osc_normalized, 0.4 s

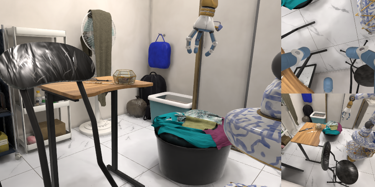R 411 -33 869, 16 3 -99, -63 77 -8, 68, tips 0 -42 144, 36 21 144, -37 21 144. Base. Camera -40 821 875, 66 -72 -21, -73 -68 2

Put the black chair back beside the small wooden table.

[-0.019, 0.099, -0.032, 0.003, -0.025, -0.028, -0.14, 0.000, -0.049, 0.014, 0.041, 0.021, 0.013, -0.038, 0.023, 0.014, 0.000, 0.000, 0.000]
